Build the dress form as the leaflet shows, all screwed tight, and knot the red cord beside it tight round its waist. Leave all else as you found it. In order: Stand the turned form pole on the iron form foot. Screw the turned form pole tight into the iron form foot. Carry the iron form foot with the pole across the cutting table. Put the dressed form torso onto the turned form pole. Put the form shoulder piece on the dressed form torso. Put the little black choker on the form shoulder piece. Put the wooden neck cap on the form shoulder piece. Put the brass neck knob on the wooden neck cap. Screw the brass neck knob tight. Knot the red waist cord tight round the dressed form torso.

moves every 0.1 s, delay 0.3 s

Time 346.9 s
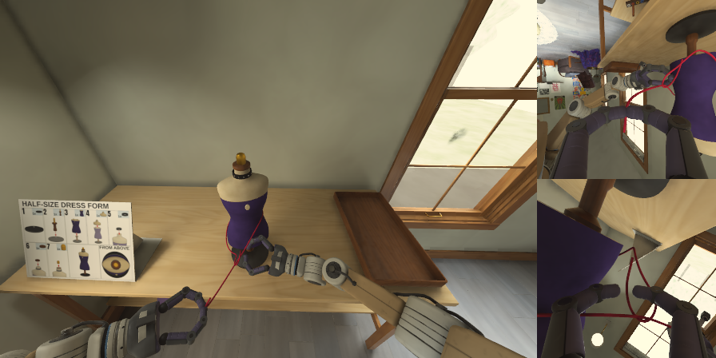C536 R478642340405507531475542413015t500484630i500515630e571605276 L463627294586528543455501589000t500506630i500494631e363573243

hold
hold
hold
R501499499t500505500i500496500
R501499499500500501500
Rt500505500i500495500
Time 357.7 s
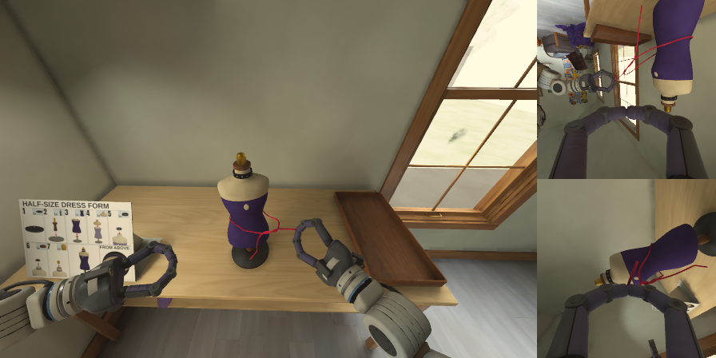C536 R517594326448510585470591471000t500495632i500507633e594616235 L452592304587511549451500587000t500507629i500494630e357553236

Lt500508507i500491509
Lt500532519i500467519
Lt500557518i500442517
Lt500558509i500441508
Lt500537500i500462499
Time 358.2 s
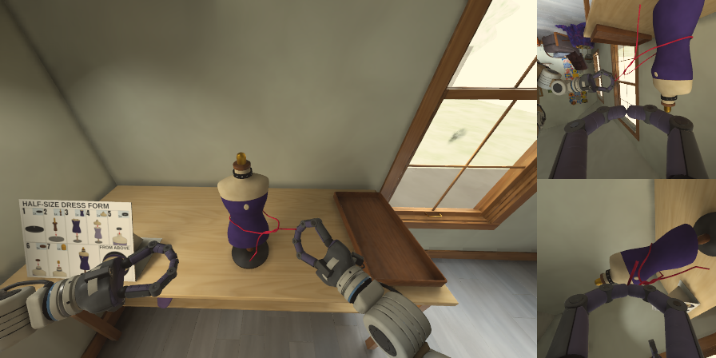C536 R517594326448510585470591471000t500495632i500507633e594616235 L452592304587511549451500587004t500511633i500490635e357553236

Lt500516497i500481496
Lt500507498i500493497
Lt500503498
Lt500502499
L502499499t500492500i500508500
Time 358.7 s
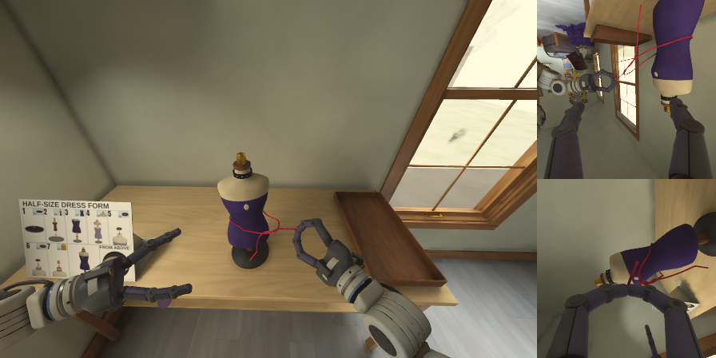C536 R517594326448510585470591471000t500495632i500507633e594616235 L452592304587511549451500587126t500573647i500428648e357553236

L503501500500499500500t500487500i500513500
L505504502500498500500
L508507504500497501500t500491499i500510499
L510510505500496501500t500494500i500510500
L512512506499496501500t500495500i500511500
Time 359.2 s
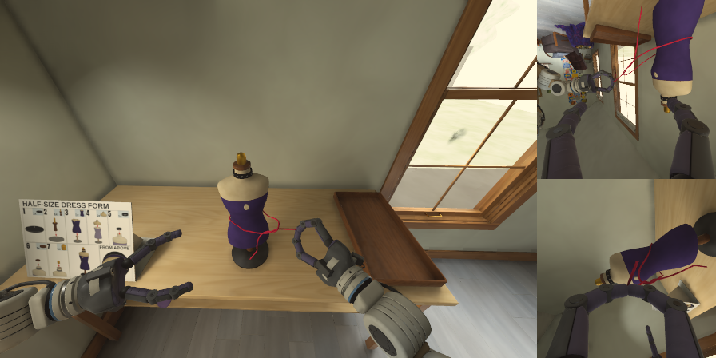C536 R517594326448510585470591471000t500495632i500507633e594616235 L452593304586511550450500587114t500565647i500435647e357553236

L512513507499496502500t500495500i500512500
L513514507499495502500t500494500i500511500
L513514507498495502500t500492500i500511500
L512513507498495502500t500492500i500512500
L512513507499495502500t500492500i500512500
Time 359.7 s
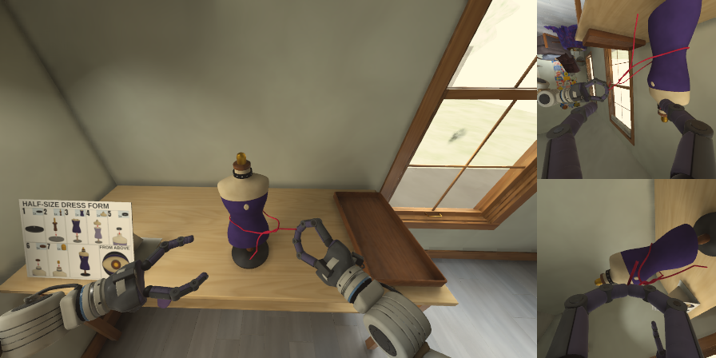C536 R517594326448510585470591471000t500495632i500507633e593616235 L458600308582513555444500583089t500556646i500451647e359562241

L513514508499495502500t500492500i500512500
L513514508498495502500t500492500i500512500e510518513
L512513507498495502500t500492500i500512500
L512513508499496502500t500489500i500511500
L512513507499496502500t500488500i500506500
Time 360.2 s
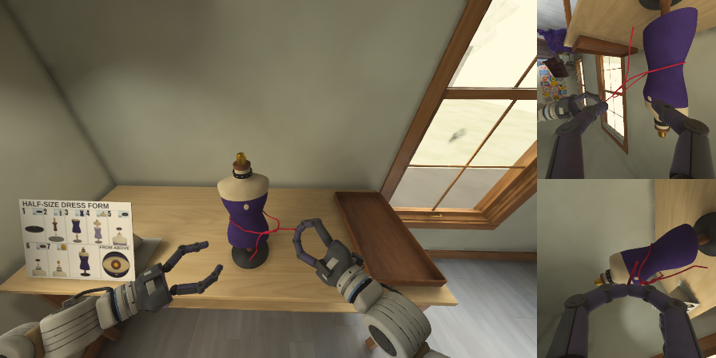C536 R517594326448510585470591471000t500495632i500507633e593616235 L464608313576517562437501577060t500544646i500467647e364574246

L512513507499496502500t500488500i500505500
L512513507498496501500t500488500
L511512508499496501500t500495498i500510497
L510511508499497501500t500499500i500501500
L510510507499498501500t500497500i500499500
